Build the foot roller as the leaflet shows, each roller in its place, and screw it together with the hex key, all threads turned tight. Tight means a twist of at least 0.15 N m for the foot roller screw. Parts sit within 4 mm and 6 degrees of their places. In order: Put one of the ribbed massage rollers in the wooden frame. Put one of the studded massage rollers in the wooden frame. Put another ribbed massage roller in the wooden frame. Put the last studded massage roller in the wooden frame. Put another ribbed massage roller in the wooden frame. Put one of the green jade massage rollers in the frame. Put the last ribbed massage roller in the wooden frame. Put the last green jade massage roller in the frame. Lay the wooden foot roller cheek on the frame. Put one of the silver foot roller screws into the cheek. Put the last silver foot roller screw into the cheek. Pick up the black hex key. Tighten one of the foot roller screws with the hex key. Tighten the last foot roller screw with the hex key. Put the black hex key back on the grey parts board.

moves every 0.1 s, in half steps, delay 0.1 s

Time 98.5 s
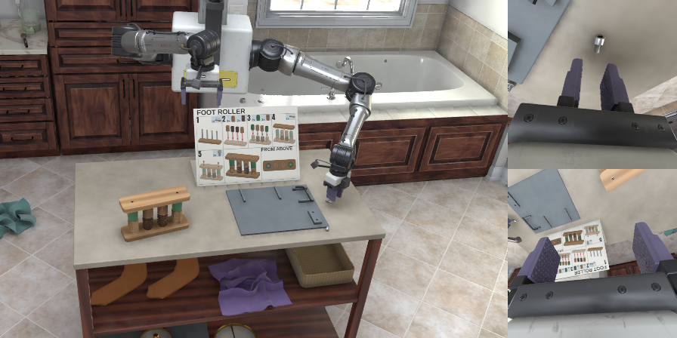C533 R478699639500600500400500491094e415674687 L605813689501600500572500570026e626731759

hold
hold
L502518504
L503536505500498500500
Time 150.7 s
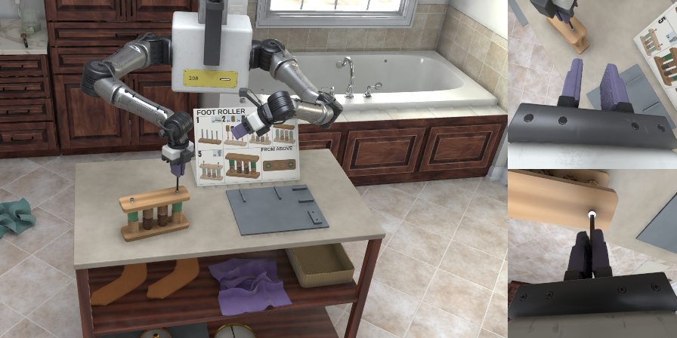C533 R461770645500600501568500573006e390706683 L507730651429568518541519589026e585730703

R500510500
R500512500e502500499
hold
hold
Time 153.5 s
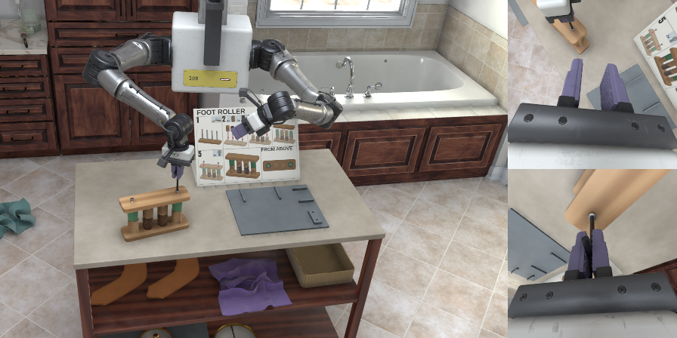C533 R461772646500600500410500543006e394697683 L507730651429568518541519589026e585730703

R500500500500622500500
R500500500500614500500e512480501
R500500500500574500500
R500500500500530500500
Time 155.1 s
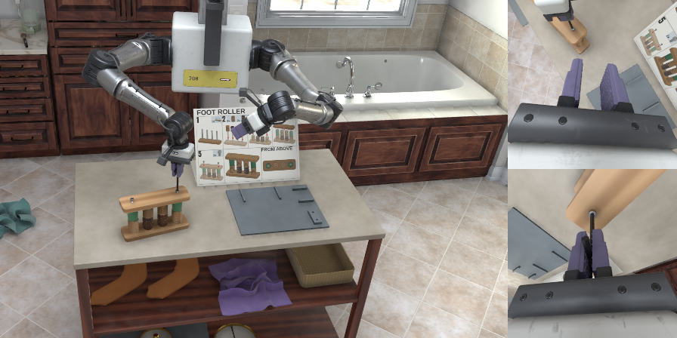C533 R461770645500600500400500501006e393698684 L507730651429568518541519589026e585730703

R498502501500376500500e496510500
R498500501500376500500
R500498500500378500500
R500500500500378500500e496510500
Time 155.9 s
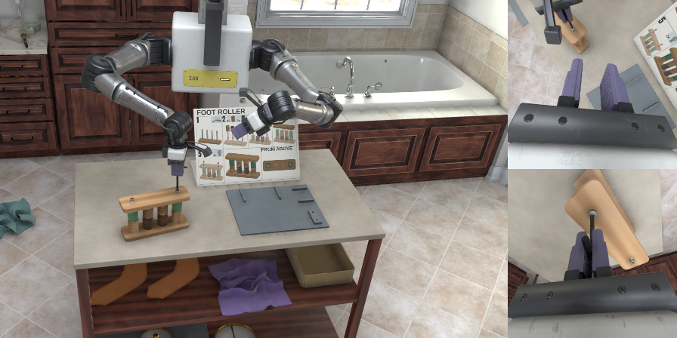C533 R460770645500600499519499402006e391703684 L507730651429568518541519589026e585730703

R502498499500378500500e500504500
R500500500500378500500
R500500500500378500500e500502500
R500500500500378500500
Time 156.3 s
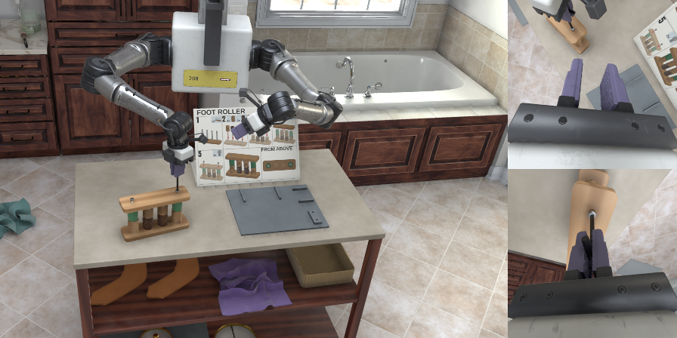C533 R461770646501600500588500452006e391704684 L507730651429568518541519589026e585730703

R501500497500378500500
R500502500500378500500e500506500
R500500500500378500500
R500498500500386500500
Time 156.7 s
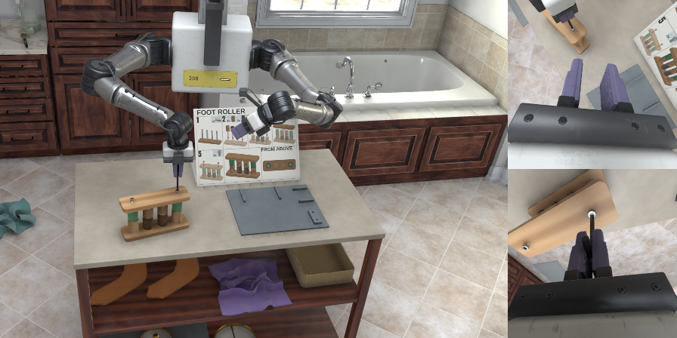C533 R461770645500600500593500537006e391706683 L507730651429568518541519589026e585731703

R499500498500426500500
R500500500500470500500
hold
hold
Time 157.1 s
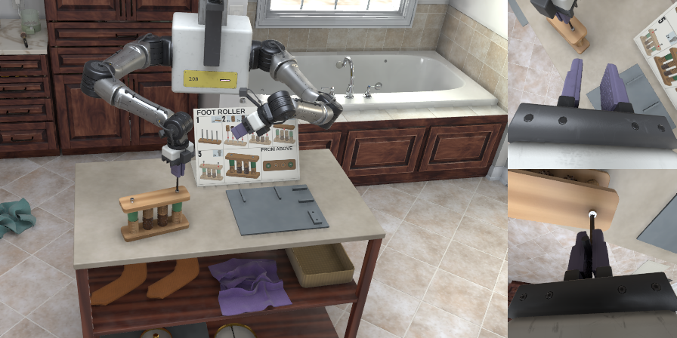C533 R461770645500600501568500573006e390707683 L507730651429568518541519589026e585731703

hold
R500504500
R500510500
R500512500
R500508500
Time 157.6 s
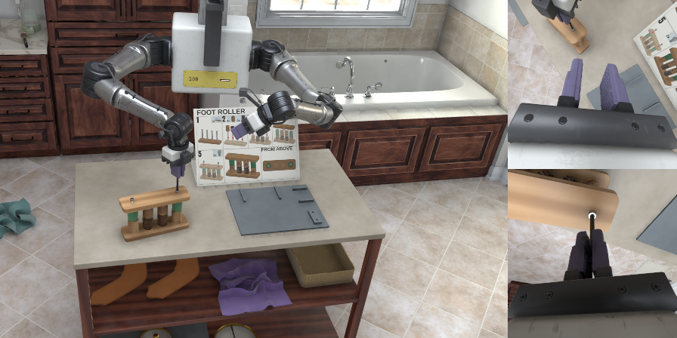C533 R461771645500600501568500573006e391708683 L507730651429568518541519589026e585731703

hold
hold
hold
R500500500500548500500e502492499
R500500500500596500500
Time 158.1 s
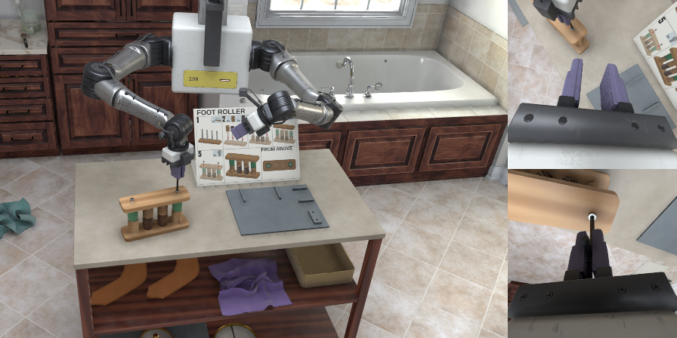C533 R461772645500600501570500571006e391707683 L507730651429568518541519589026e585730703

R500500500500620500500e500492500
R500500500500622500500
R500500500500622500500e503488501
R500500500500622500500
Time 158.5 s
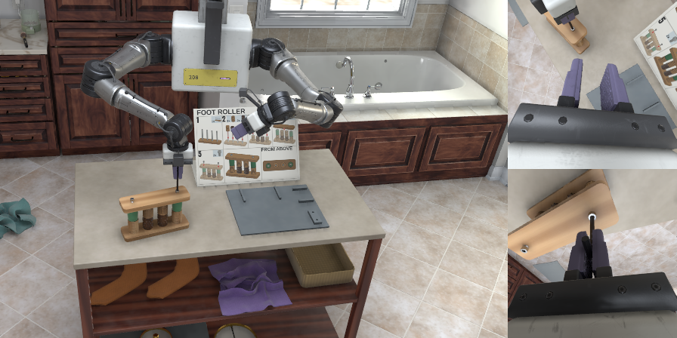C533 R461772645500600500600500494006e391706683 L507730651429568518541519589026e585730703

R500500500500622500500
R500500500500622500500e500494500
R500500500500622500500
R500500500500622500500e506486499
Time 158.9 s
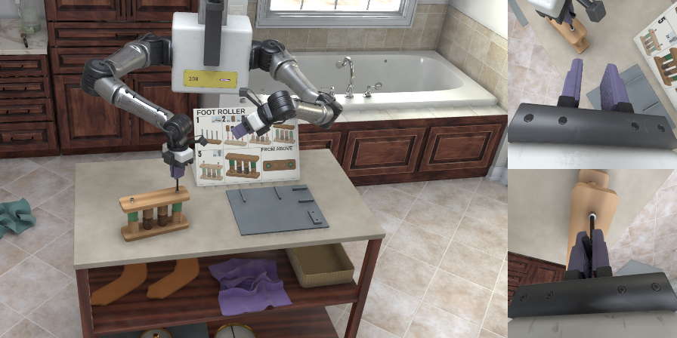C533 R460772645501600500559500419006e391705683 L507730651429568518541519589026e585730703

R500500500500624500500
R500500500500624500500
R500498500500622500500e506488499
R500498500500622500500
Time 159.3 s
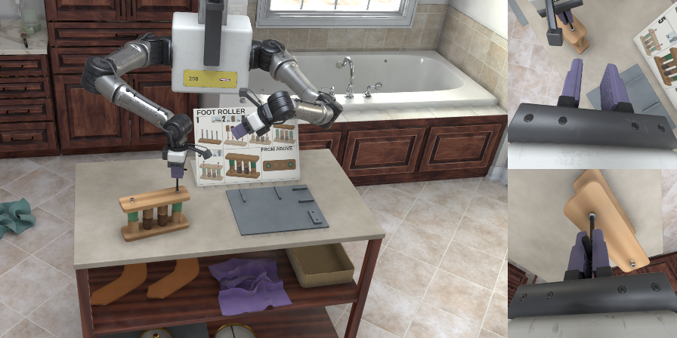C533 R460772646500600500475500403006e392702683 L507730651429568518541519589026e585730703

R500500500500622500500
R500500500500622500500e506488499
R500500500500622500500
R502500499500624500500
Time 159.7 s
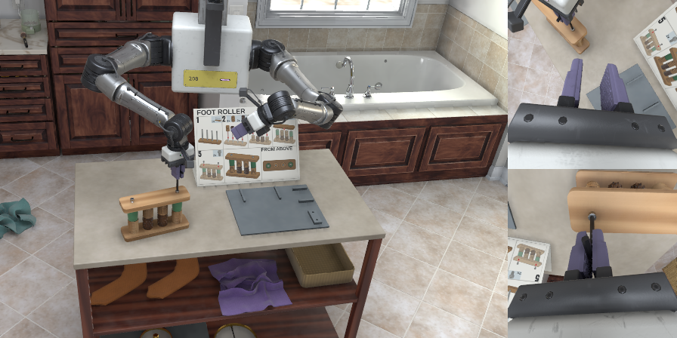C533 R461772646500600499410500457006e393700683 L507730651429568518541519589026e585730703

R502500499500622500500e504492500
R500500500500622500500
R500500500500624500500e507484501
R500500500500624500500
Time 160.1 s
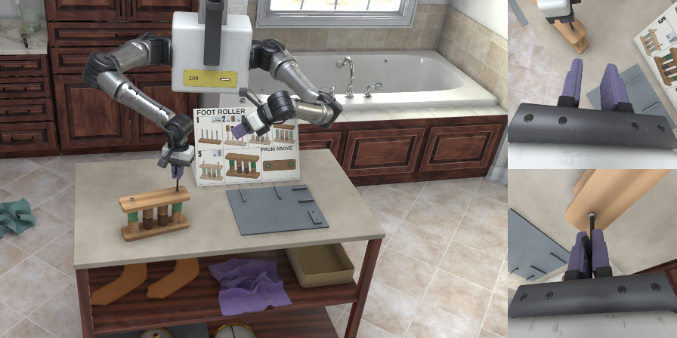C533 R461772646499600500410500543006e394698683 L507730651429568518541519589026e585730703

R500500500500622500500
R500500500500614500500e507484501
R500500500500574500500
hold
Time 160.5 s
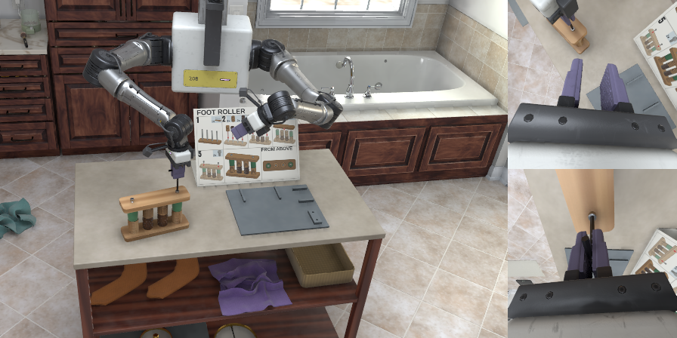C533 R461772645500600500470499596006e395695683 L507730651429568518541519589026e585730703

hold
R500498500500500500500
hold
R500492500
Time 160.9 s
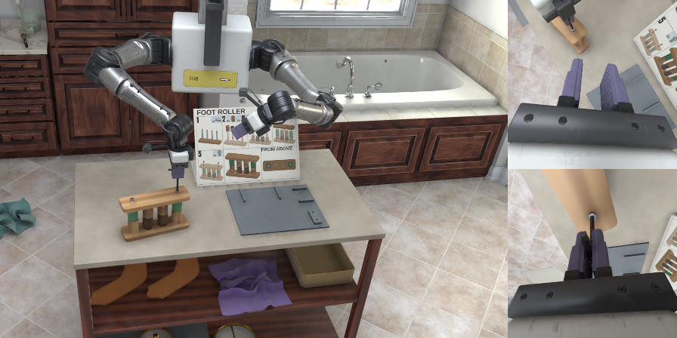C533 R461772645499600500475500597006e395695683 L507730651429568518541519589026e585730703

R500486500500492500500
R500486500500452500500
R500496500500408500500
R500502500500384500500e493514499
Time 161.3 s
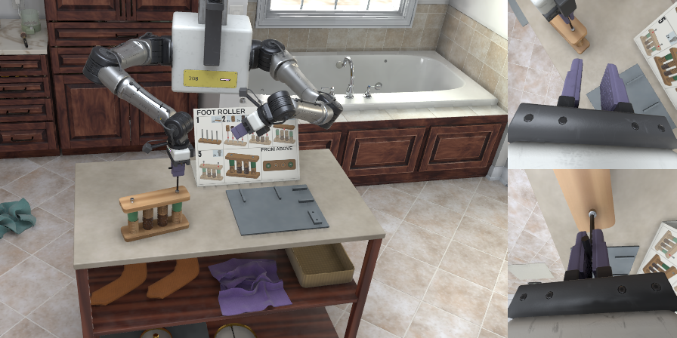C533 R461770645499600500445500584006e394696684 L507730651429568518541519589026e585730703

R501500502500378500500
R500498500500378500500e496508500
R500500500500378500500
R500500500500378500500
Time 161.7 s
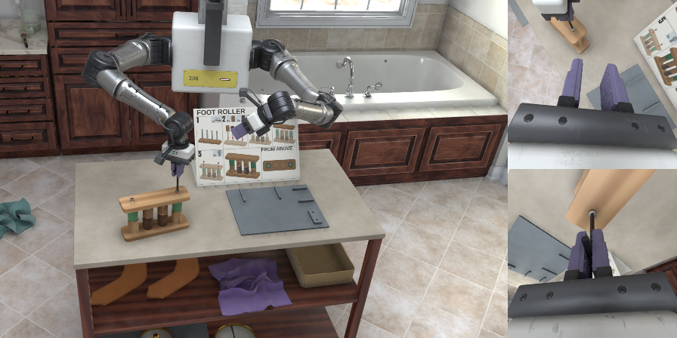C533 R461770645500600500401500511006e393698684 L507730651429568518541519589026e585730703

R500500500500378500500e496508500
R498502501500378500500
R500500500500378500500
R500500500500378500500e496510500
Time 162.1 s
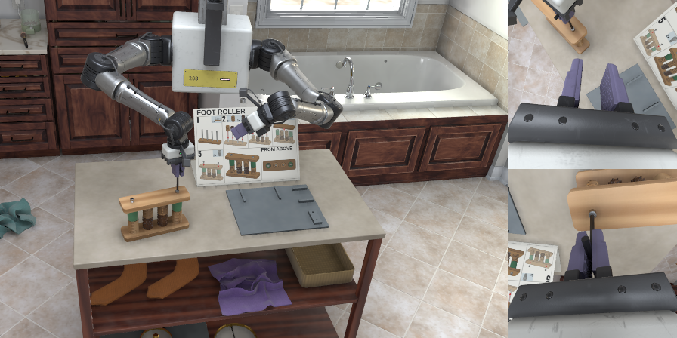C533 R461770646500600500428500431006e392701684 L507730651429568518541519589026e585730703

R500498500498376501500
R500500500498378501500
R500502500500378500500e497510499
R500500500500378500500
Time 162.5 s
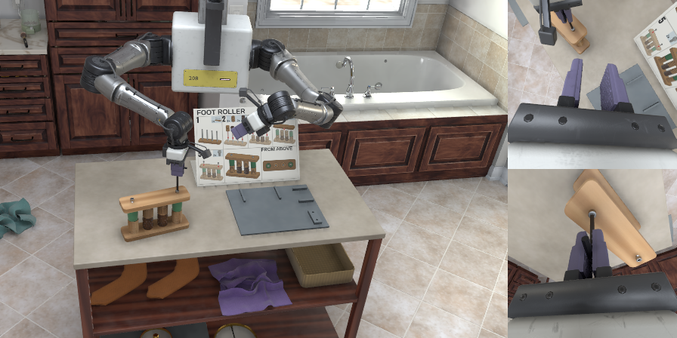C533 R461770646500600500508500400006e391703683 L507730651429568518541519589026e585730703

R499498498500378500500e500502500
R499502498500378500500
R500500500500376500500
R500500500500378500500e500504500
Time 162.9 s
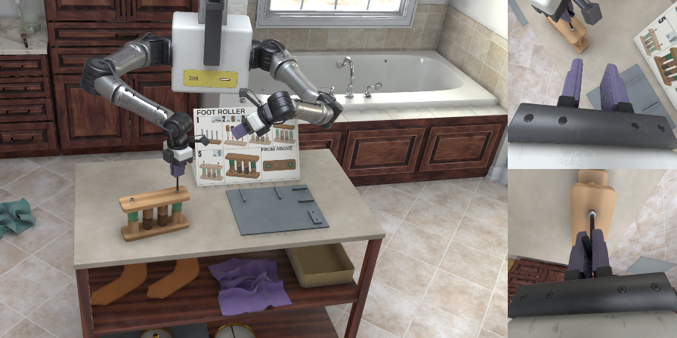C533 R461770645501600500582500443006e390705683 L507730651429568518541519589026e585730703

R500500500498378501500
R499498498498378501500
R500500500500376500500e500504500
R500500500500378500500
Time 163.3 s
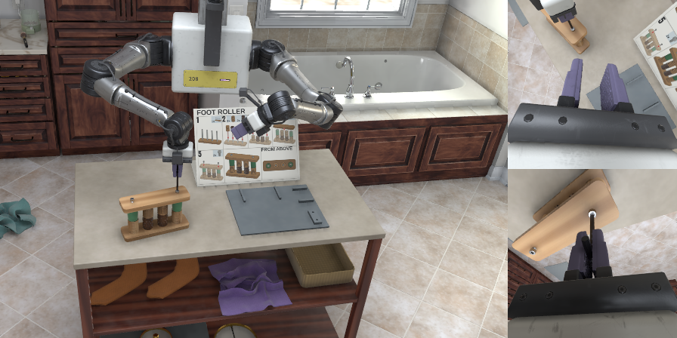C533 R460770645500600500596500527006e390706683 L507730651429568518541519589026e585731703

R502498499500386500500
R500500500500426500500
hold
R500500500500494500500
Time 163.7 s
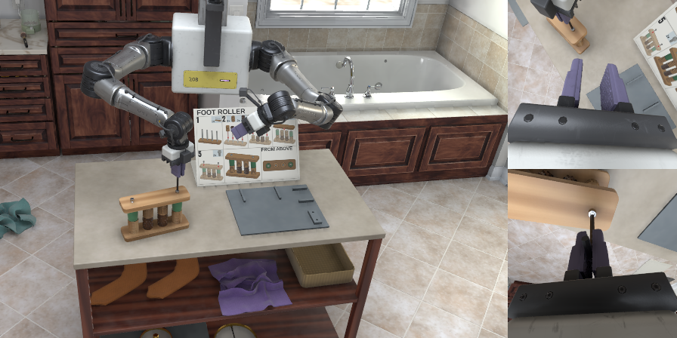C533 R461770645500600500568500573006e390707683 L507730651429568518541519589026e585731703

R500500500
hold
hold
R500504500
R500510500
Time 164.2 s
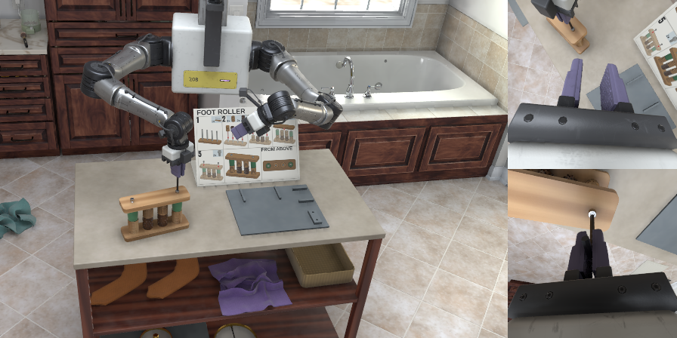C533 R461770645500600500568500573006e390708683 L507730651429568518541519589026e585731703

R500512500
R500508500
hold
hold
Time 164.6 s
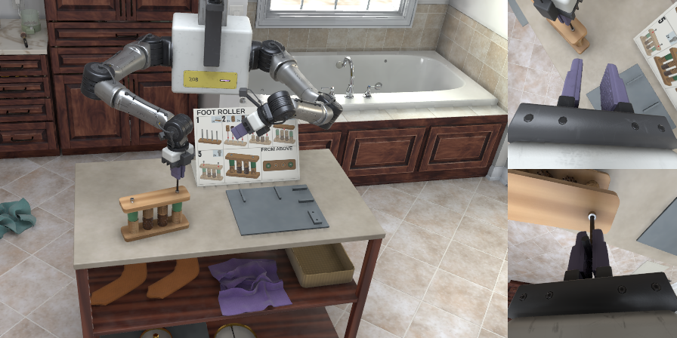C533 R461772645500600500568500573006e390709683 L507730651429568518541519589026e585731703

hold
R500500500500546500500
R500500500500590500500e500498500
R500500500500612500500
R500500500500612500500e501488502
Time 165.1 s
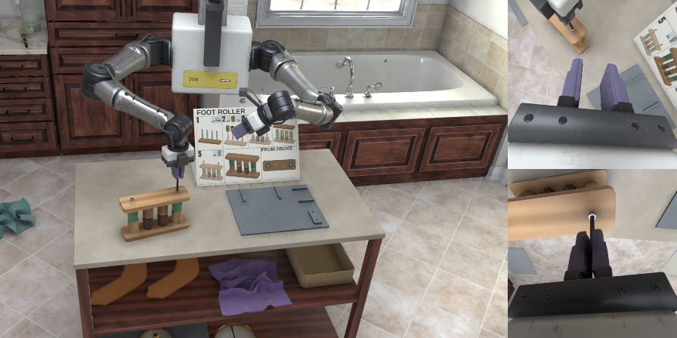C533 R461772645500600500595500531006e390708683 L507730651429568518541519589026e585731703

R500500500500614500500
R500500500500614500500
R500500500500614500500e498492501
R500500500500614500500
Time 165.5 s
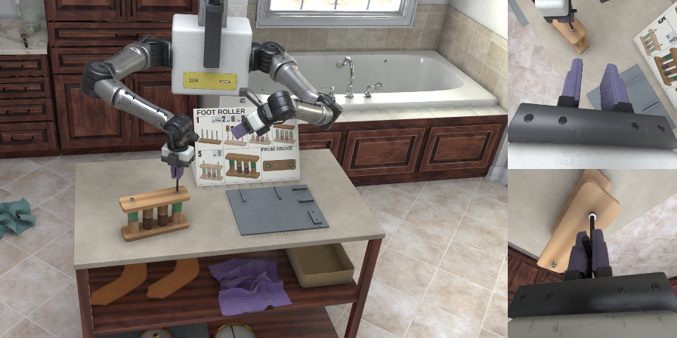C533 R461772645500600500588500452006e391707683 L507730651429568518541519589026e585731703

R500500500500614500500
R500500500500614500500e500494500
R500500500500612500500
R501500502500612500500e503486501
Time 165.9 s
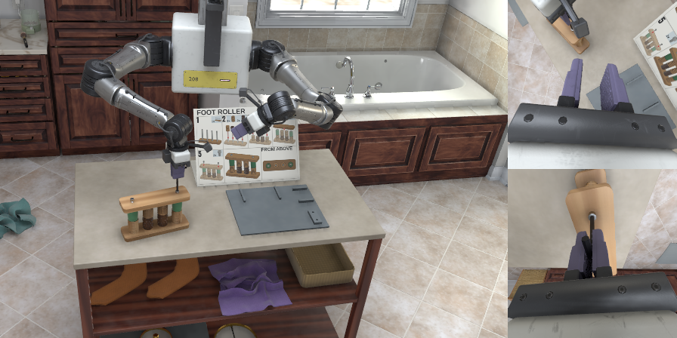C533 R461772645500600500525500403006e391706683 L507730651429568518541519589026e585730703

R501500502500614500500
R501500502500614500500
R500500500500614500500e504490500
R500500500500614500500
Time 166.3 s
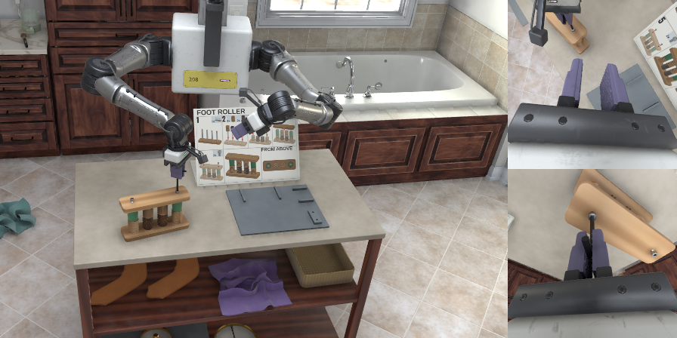C533 R461772646500600499446499416006e392704683 L507730651429568518541519589026e585731703

R500500500500614500500
R500498500500614500500e504490500
R500498500500612500500
R500500500500608500500
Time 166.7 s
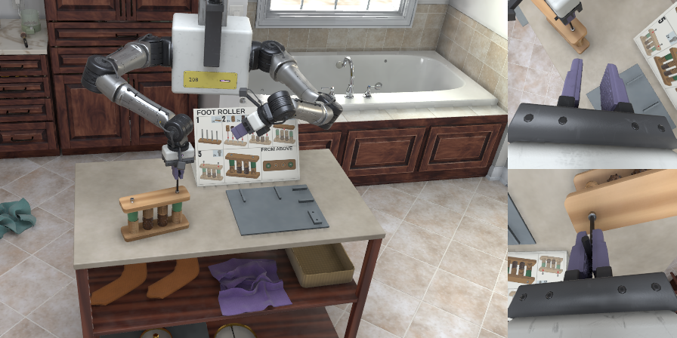C533 R461772646499600499402499481006e392702683 L507730651429568518541519589026e585731703

R500500500500588500500e506490499
R500500500500564500500
R500500500500550500500
R500500500500546500500
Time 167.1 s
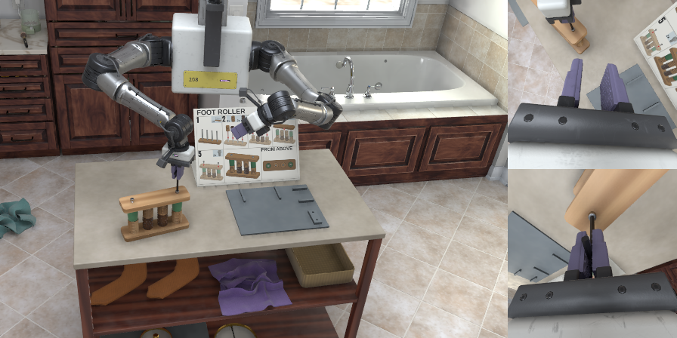C533 R461772646499600500406499533006e393700683 L507730651429568518541519589026e585731703

R500500500500534500500
R500500500500522500500
hold
hold
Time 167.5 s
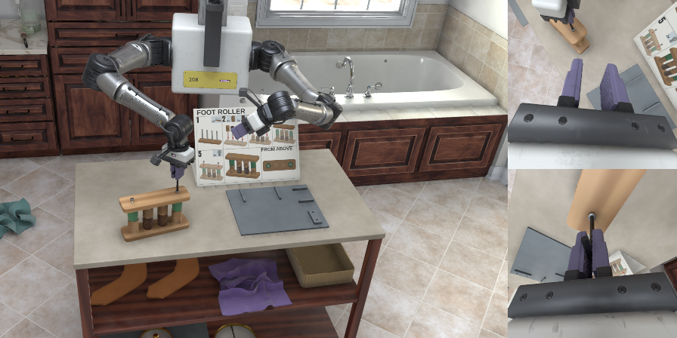C533 R461772646499600500412499548006e393700683 L507730651429568518541519589026e585731703

R500498500500502500500
hold
R500498500500504500500
R500498500500518500500
R502498499500530500500
R502500499500530500500
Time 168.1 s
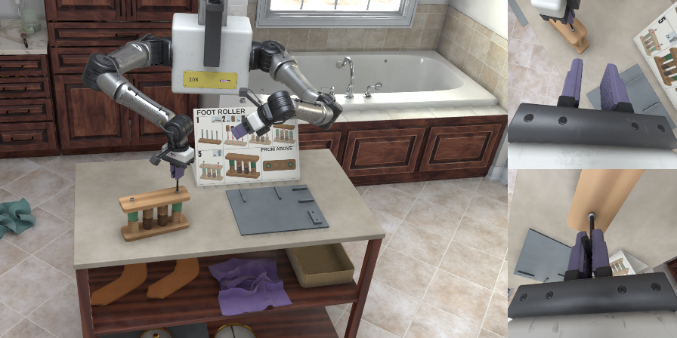C533 R461772646499600500416499555006e393700683 L507730651429568518541519589026e585731703

R500500500500520500500
R500500500500512500500
hold
hold
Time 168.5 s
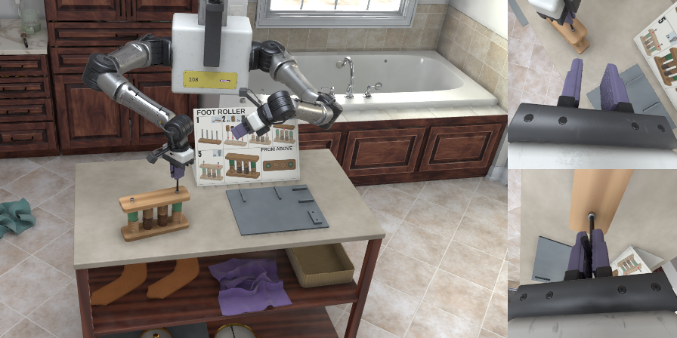C533 R461772645499600501423499564006e393700683 L507730651429568518541519589026e585731703

R500498500497490499500e500496500
R500498500497480499500
R500496500500482500500
R500490500
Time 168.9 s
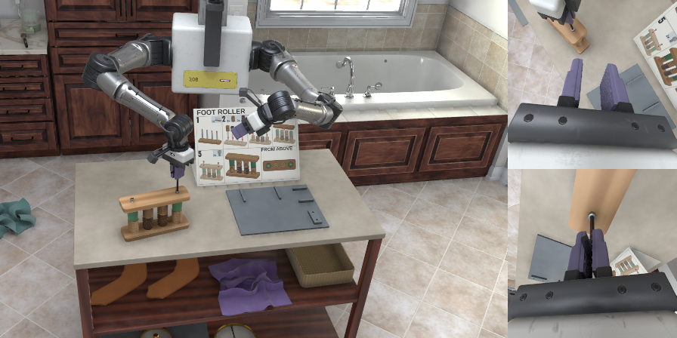C533 R461772646500600499418500557006e393700683 L507730651429568518541519589026e585731703

R500486500500498500500
R500484500
R500490500
hold
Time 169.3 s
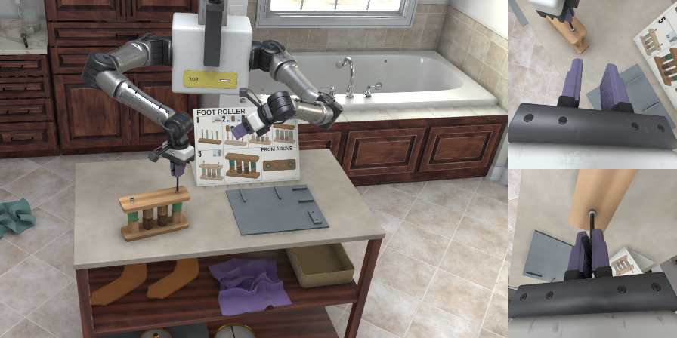C533 R461769646500600500417500556006e393699684 L507730651429568518541519589026e585731703

hold
R500494500
R497486499500496500500
R494482496500476500500
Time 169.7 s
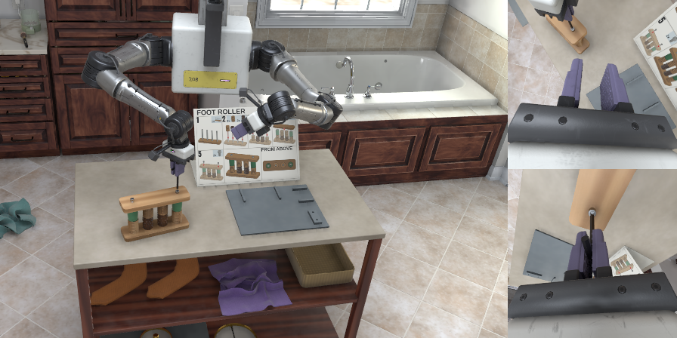C533 R461768645499600500416500555006e392698684 L507730651429568518541519589026e585731703

R488482493500452500500e491492504
R480488490500422500500e485498505
R472492487500400500500e478506506
R463496484500388500500e471508510
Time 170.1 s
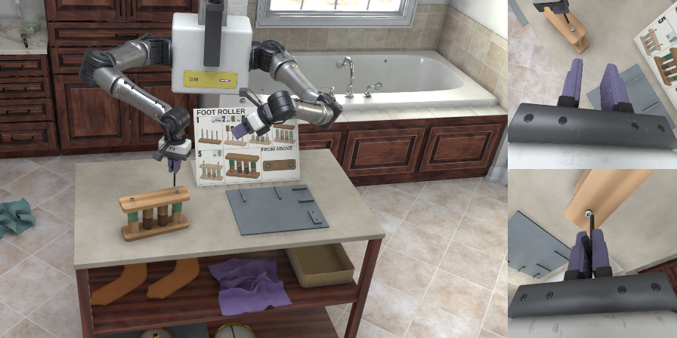C533 R457765644500600499400500507006e389698685 L507730651429568518541519589026e585731703

R457496481500386500500
R454494478501386502500
R451494477499384503500e471512510
R451494477498384501500e470506512
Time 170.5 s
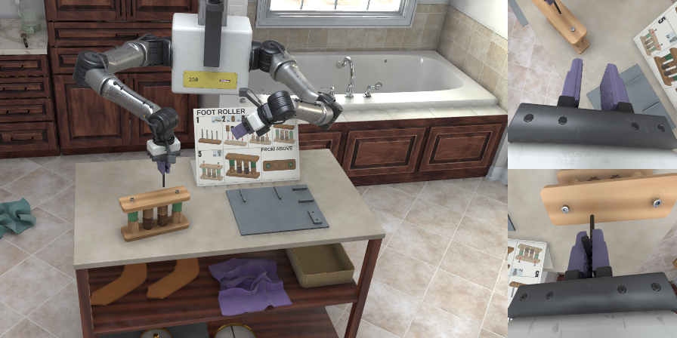C533 R447764639500600499427499431006e383701687 L507730651429568518541519589026e585731703

R451496477500384500500e472508511
R450496475500384500500e476510510
R451496477500384500500e478510509
R451496477500384500500e477508511
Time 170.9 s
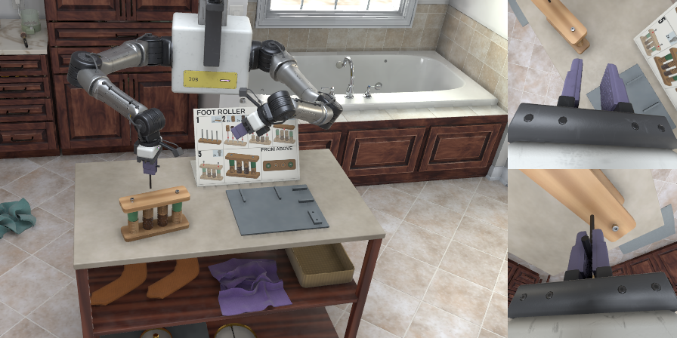C533 R437763634500600500502500400006e378703689 L507730651429568518541519589026e585731703

R456496479500384500500e482508509
R462496481498386501500e484510508
R467498483498384501500e487508506
R472504487501384502500e491510504
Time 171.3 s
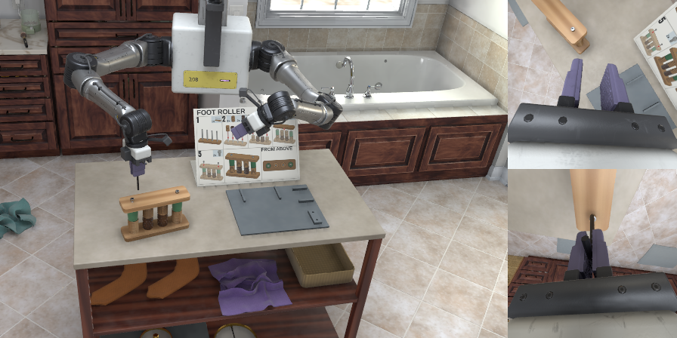C533 R428763630501600500575499434006e374704691 L507730651429568518541519589026e585731703

R480510490501388502500e495512503
R488514495500408500500e495514503
R495514498500432500500e496510502
R497510499500462500500
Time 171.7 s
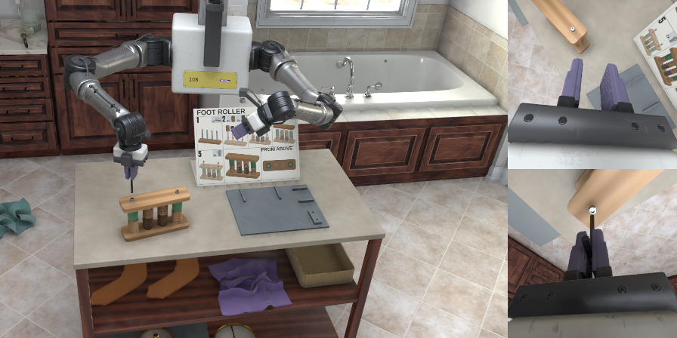C533 R425765629500600500600500494006e373707691 L507730651429568518541519589026e585731703

R499506498
R500502500500496500500
hold
R500500500
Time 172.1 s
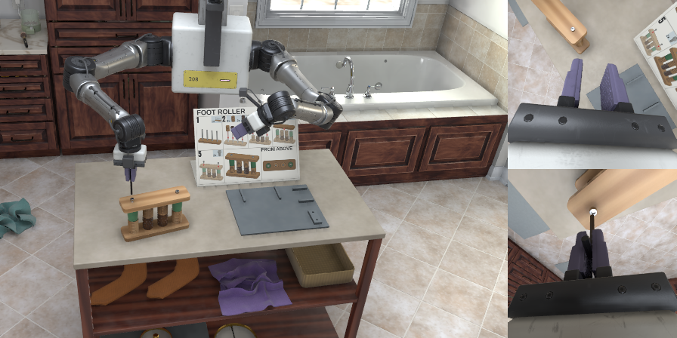C533 R425766629500600500600500502006e373707691 L507730651429568518541519589026e585731703

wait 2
R502502499500490500500
R502506499500478500500
R501510497500466500500
R501512497500460500500
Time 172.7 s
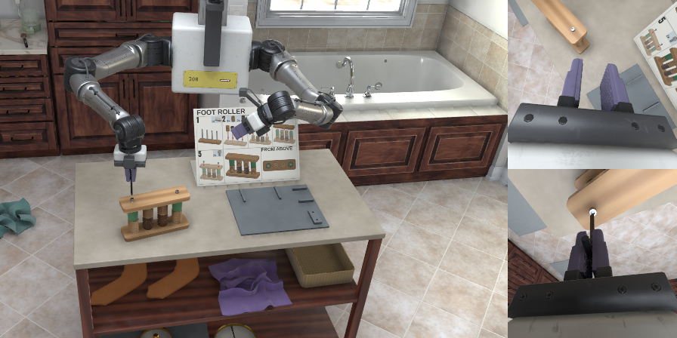C533 R425767629500600500599500512006e374708691 L507730651429568518541519589026e585731703

R501510497500466500500
R502508499499476498500
R500506500499486498500
hold
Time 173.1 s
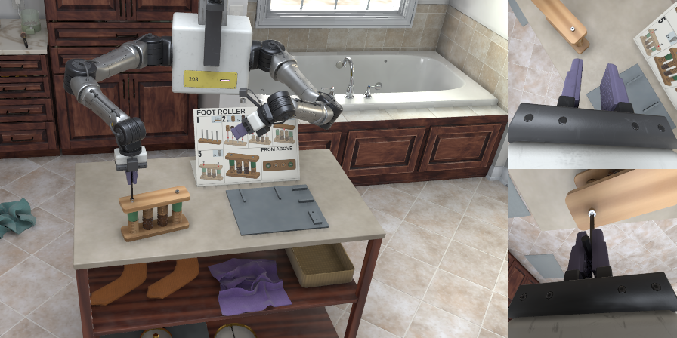C533 R426769628500600500594500534006e374710691 L507730651429568518541519589026e585731703

R500502500
hold
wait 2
R500502500
R500506500
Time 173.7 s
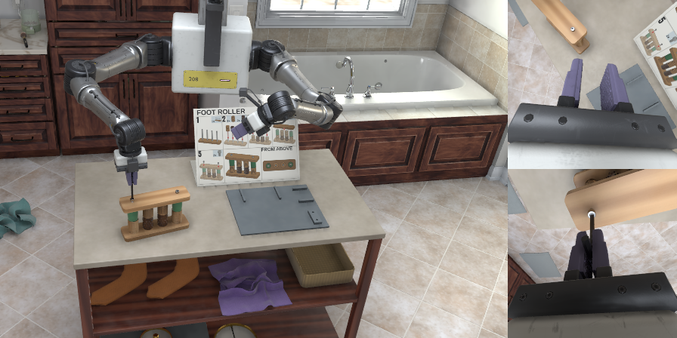C533 R426769628501600500594499535006e374710691 L507730651429568518541519589026e585731703

R500510500
R500510500
R500500500
hold
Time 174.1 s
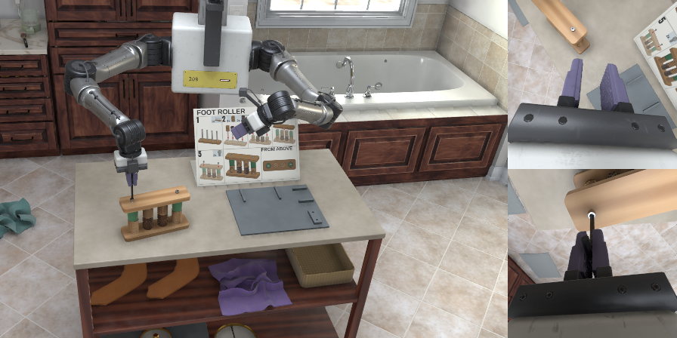C533 R426770628501600500594499535006e374711690 L507730651429568518541519589026e585731703

hold
hold
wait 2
R498494501
R498486501
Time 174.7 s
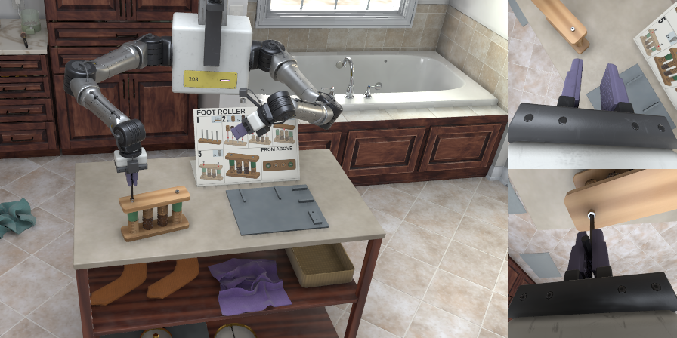C533 R426770628501600500594499534006e374711691 L507730651429568518541519589026e585731703

R500480500
R502480499
R502486499
hold
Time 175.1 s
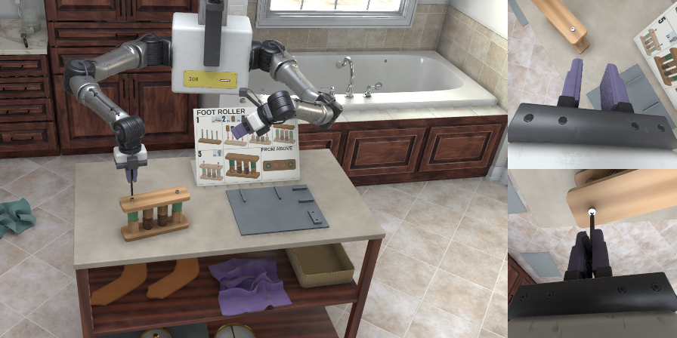C533 R426766628501600500594499534006e374709691 L507730651429568518541519589026e585731703

hold
hold
R498510501500496500500
R498520501500492500500
R498520501
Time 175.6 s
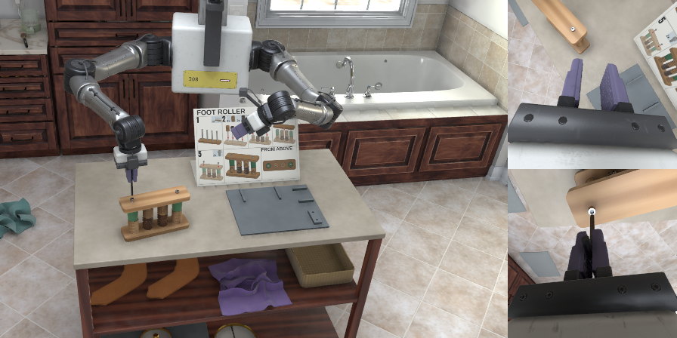C533 R425768629500600500593499537006e373710691 L507730651429568518541519589026e585731703

hold
R499502498
hold
hold
